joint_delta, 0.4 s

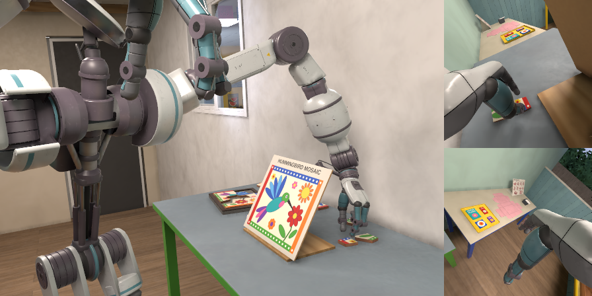R joints 107 54 -56 113 -107 101 -129, 649 -243 547, 0 0 -100, 100 0 0, 119, tips 21 -14 152, 30 130 154, 6 130 155. L joints -37 133 -29 92 57 47 54, 492 609 53, -12 -21 -97, -88 48 1, 13, tips 21 -34 153, 23 -81 154, 9 -54 93. Torso joints 531. Base. Camera 969 -515 538, -66 73 -16, 75 66 -6

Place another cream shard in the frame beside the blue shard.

R499500499500500500500500t500500500i500500500m500500500 L496497503499502499498501t500500500i500500500 B500500500
